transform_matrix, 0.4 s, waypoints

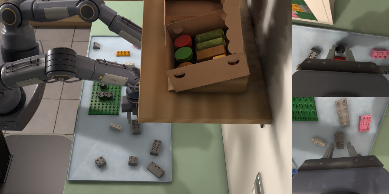R 572 -164 58, 0 0 -100, 99 10 0, 43. L 656 39 25, 0 0 -100, 4 -100 0, 30. Base. Camera 646 -1363 1449, -2 69 -72, 100 2 -1
right matrix: -0.101 0.995 0.003 0.572 0.995 0.101 0.003 -0.164 0.003 0.003 -1.000 0.058; gripper: 0.043
left matrix: 0.999 0.037 0.001 0.656 0.037 -0.999 0.004 0.039 0.001 -0.003 -1.000 0.025; gripper: 0.030
base: 0.000 0.000 0.000

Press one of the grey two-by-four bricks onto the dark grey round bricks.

right matrix: -0.101 0.995 0.003 0.572 0.995 0.100 0.003 -0.164 0.003 0.003 -1.000 0.058
left matrix: 0.999 0.037 0.000 0.630 0.037 -0.999 0.004 0.042 0.000 -0.004 -1.000 0.059; gripper: 0.000
